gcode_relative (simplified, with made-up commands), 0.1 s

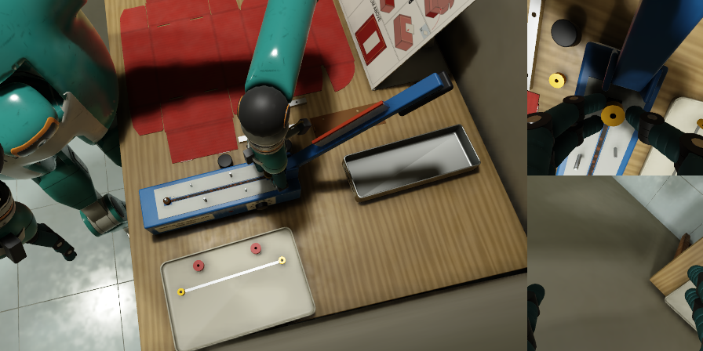R 391 -91 285, 20 -43 -88, -27 84 -48, 126, tips 0 -75 146, 12 74 147, -12 74 147. L 406 316 98, 1 0 -100, 99 -13 1, 18, tips 0 18 145, 12 -16 146, -12 -18 147. Base. Camera 643 172 829, -30 17 -94, 58 81 -5

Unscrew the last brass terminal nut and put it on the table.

T2 G91 G1 X-0.1 Y-0.8 Z-0.2 A0.0 B-0.1 C-11.1 S19.2
